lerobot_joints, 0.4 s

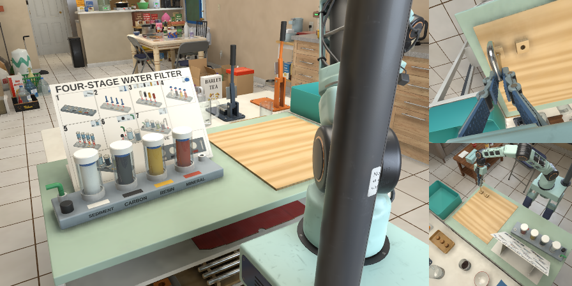R joints 32 39 -43 85 48 65 -87, 395 -473 129, 32 0 -95, 1 100 1, 11. Torso joints 346. Base. Camera -300 415 483, 81 -43 -39, -47 -88 -2
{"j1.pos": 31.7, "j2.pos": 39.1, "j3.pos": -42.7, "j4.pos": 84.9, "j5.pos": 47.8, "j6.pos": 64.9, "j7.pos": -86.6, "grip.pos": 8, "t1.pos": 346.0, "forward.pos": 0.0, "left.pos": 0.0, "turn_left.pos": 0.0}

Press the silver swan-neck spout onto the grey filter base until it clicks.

{"j1.pos": 31.5, "j2.pos": 38.1, "j3.pos": -43.2, "j4.pos": 83.6, "j5.pos": 46.6, "j6.pos": 66.6, "j7.pos": -85.2, "grip.pos": 0, "t1.pos": 346.0, "forward.pos": 0.0, "left.pos": 0.0, "turn_left.pos": 0.0}
